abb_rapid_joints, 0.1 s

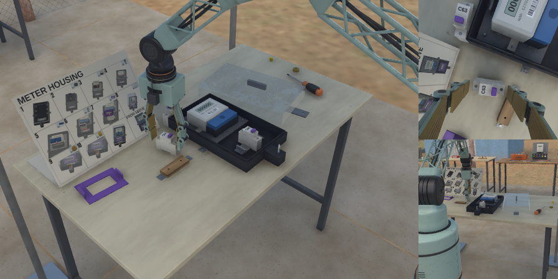R joints -12 57 75 0 48 -90, 957 203 56, 0 0 -100, -97 -23 0, 99. Torso joints 158. Camera 82 963 966, 52 -58 -62, -74 -67 0
MoveAbsJ [-12.4,57.4,74.9,-0.3,47.9,-90.4], vmax, fine, tool0;
g_MoveTo 98.9;
Set_torso [157.6];

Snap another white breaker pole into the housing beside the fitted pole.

MoveAbsJ [-12.4,57.8,75.3,-0.3,46.8,-90.4], vmax, fine, tool0;
g_MoveTo 98.8;
